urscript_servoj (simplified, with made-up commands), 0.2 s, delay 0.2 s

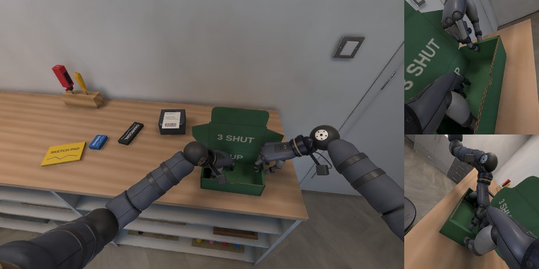R joints 47 37 -50 82 97 -72 -65, 532 -129 73, 0 17 -99, -3 99 17, 11, tips 16 28 123, 16 63 124, 7 45 62, -10 42 57, -22 41 52. L joints 28 15 -42 96 31 -69 1, 524 10 14, 1 -2 -100, -72 69 -2, 67, tips 17 11 122, 16 -98 125, 7 -43 74, -10 -40 66, -21 -39 60. Torso joints 757. Base. Camera 127 15 622, 70 13 -70, 18 -98 0
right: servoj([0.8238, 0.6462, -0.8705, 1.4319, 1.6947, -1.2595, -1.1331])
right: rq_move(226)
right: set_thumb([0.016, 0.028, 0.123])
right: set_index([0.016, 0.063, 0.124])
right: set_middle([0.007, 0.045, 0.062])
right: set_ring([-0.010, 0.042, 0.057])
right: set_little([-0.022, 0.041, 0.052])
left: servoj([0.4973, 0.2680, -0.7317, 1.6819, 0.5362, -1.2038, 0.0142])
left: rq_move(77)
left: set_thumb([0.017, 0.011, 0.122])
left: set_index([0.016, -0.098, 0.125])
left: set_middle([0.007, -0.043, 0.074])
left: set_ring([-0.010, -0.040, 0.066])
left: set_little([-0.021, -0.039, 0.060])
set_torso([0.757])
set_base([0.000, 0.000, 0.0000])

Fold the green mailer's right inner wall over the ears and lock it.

right: servoj([0.8457, 0.7998, -0.8468, 1.6668, 1.6386, -1.2749, -0.8329])
right: rq_move(130)
right: set_thumb([0.015, 0.004, 0.124])
right: set_index([0.015, 0.089, 0.126])
right: set_middle([0.007, 0.044, 0.072])
right: set_ring([-0.010, 0.041, 0.064])
right: set_little([-0.022, 0.040, 0.058])
left: servoj([0.5746, 0.2639, -0.7072, 1.7765, 0.5722, -1.3724, 0.0675])
left: rq_move(76)
left: set_thumb([0.015, 0.012, 0.123])
left: set_index([0.015, -0.102, 0.125])
left: set_middle([0.007, -0.043, 0.075])
set_base([0.000, 0.000, -0.0003])
